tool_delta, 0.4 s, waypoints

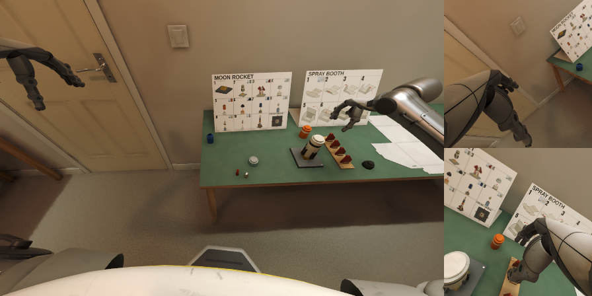R 514 420 509, -11 99 2, -1 -3 100, 63, tips 12 11 134, 26 91 136, 7 91 136, -11 44 71. L -442 209 379, 0 100 0, -9 0 -100, 104, tips 9 10 133, 25 -112 135, 7 -113 135, -11 -113 131. Base. Camera 592, 0 76 65, 100 0 0

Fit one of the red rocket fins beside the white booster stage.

R428541539496508495501t500500500i500500500m500501500r500500499 L500500500 B500500500
